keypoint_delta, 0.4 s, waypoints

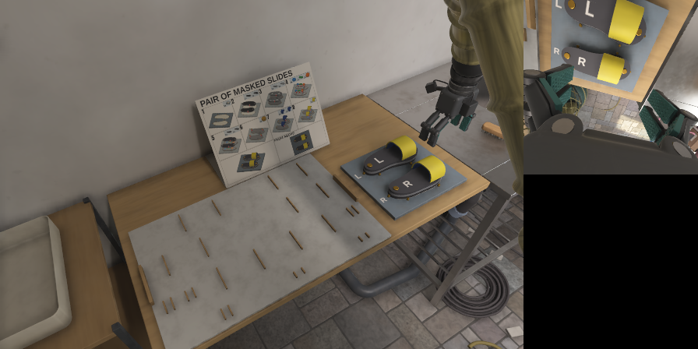R 471 655 770, 0 100 1, 88 -1 48, 112. Base. Camera 853, -5 71 70, 100 7 0

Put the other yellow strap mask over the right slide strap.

R499497501497500496505500501 B500500500
